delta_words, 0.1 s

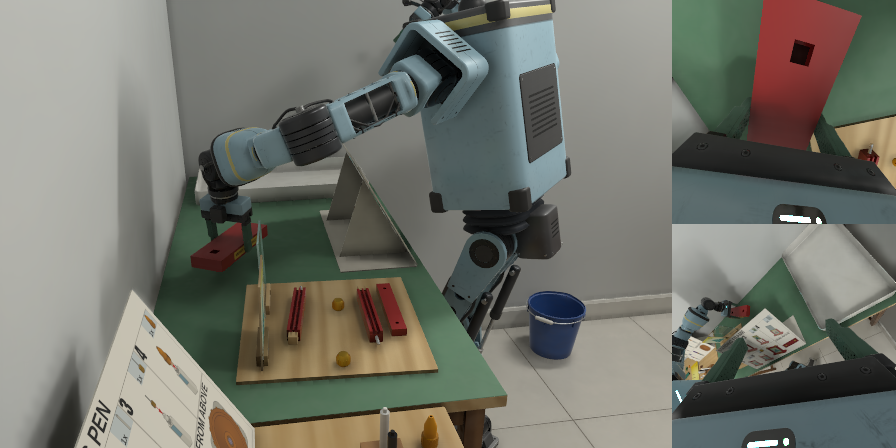R 187 186 1881, -68 68 -27, 7 43 90, 110. L -257 578 1296, 4 100 8, 93 -1 -36, 80. Base. Camera 652, 0 38 93, 100 1 0

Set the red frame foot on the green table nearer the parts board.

R right 0 L right 6 down 19 near 8 cw 5 close 10 B500500500
